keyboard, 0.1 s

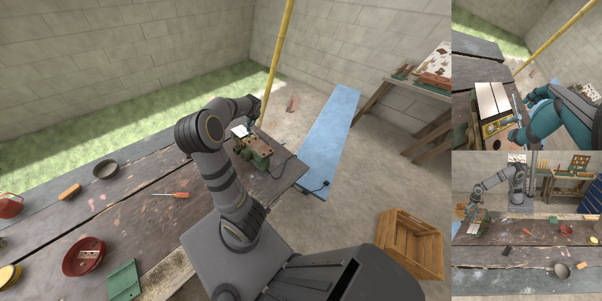R 128 528 583, -1 100 -3, 44 3 90, 52, tips 13 7 104, 20 71 105, 5 72 105. Base. Head -38 52. Camera 1559, 0 78 62, 100 0 0

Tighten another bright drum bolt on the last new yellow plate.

> d1 s1 q12
